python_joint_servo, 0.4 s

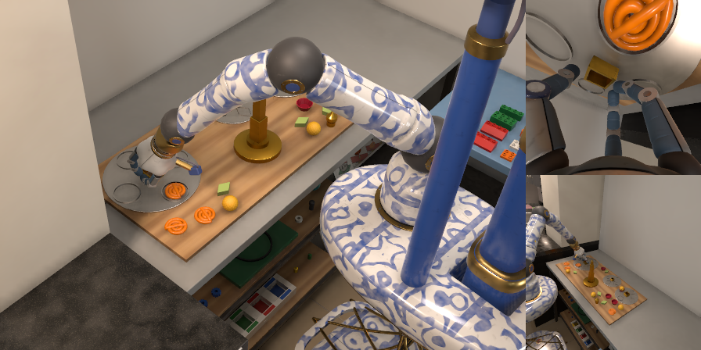R joints -56 49 -23 97 -3 12 -49, 569 325 47, 50 6 -86, -10 99 1, 35, tips 0 -60 147, 8 4 147, -8 4 147. Torso joints 530. Base. Camera -419 944 1188, 50 -51 -71, -69 -72 4
arm.servo_j([-0.974, 0.847, -0.405, 1.686, -0.052, 0.212, -0.855])
arm.gripper.move(0.035)
arm.move_thumb(0.000, -0.060, 0.147)
arm.move_index(0.008, 0.004, 0.147)
arm.move_middle(-0.008, 0.004, 0.147)
torso.move(0.530)
base.move(0.000, 0.000, 0.000)

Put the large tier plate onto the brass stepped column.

arm.servo_j([-0.973, 0.880, -0.402, 1.685, -0.050, 0.183, -0.845])
arm.move_thumb(0.000, -0.059, 0.147)
arm.move_index(0.007, 0.004, 0.147)
arm.move_middle(-0.007, 0.004, 0.146)
